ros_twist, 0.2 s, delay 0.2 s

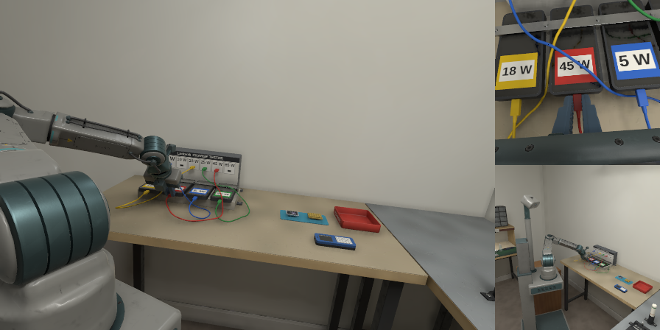R 575 247 54, 58 21 -79, 32 -95 -1, 11. Base. Camera -110 -335 401, 89 38 -25, 41 -91 9

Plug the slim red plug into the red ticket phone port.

twist: {linear: {x: 0.000, y: -0.002, z: 0.000}, angular: {x: 0.00, y: 0.00, z: 0.00}}
gripper: {position: 0.000}
cmd_vel: {linear: {x: 0.000, y: 0.000}, angular: {z: 0.00}}
